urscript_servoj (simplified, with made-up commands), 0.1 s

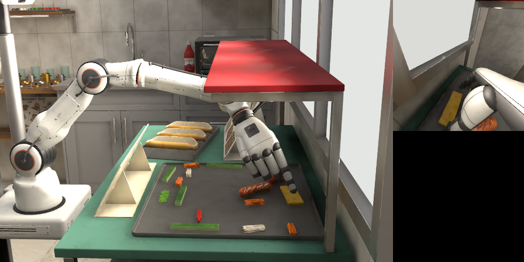R joints 5 37 66 -59 59 92, 864 -175 58, 46 4 -89, 12 -99 2, 84, tips 22 -6 178, 22 135 180, 9 62 104, -14 57 93, -30 55 84. Torso joints 341. Base. Camera 720 -1406 540, -8 96 -27, 100 8 -2
servoj([0.0856, 0.6384, 1.1600, -1.0255, 1.0299, 1.6009])
rq_move(99)
set_thumb([0.022, -0.006, 0.178])
set_index([0.022, 0.135, 0.180])
set_middle([0.009, 0.062, 0.104])
set_ring([-0.014, 0.057, 0.093])
set_little([-0.030, 0.055, 0.084])
set_torso([0.341])
set_base([0.000, 0.000, 0.0000])

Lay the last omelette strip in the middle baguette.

servoj([0.0838, 0.6963, 1.0738, -1.0374, 1.1211, 1.5462])
rq_move(95)
set_thumb([0.021, -0.009, 0.177])
set_index([0.022, 0.142, 0.178])
set_middle([0.009, 0.062, 0.105])
set_ring([-0.014, 0.057, 0.094])
set_little([-0.030, 0.055, 0.085])
set_base([0.000, 0.000, -0.0004])
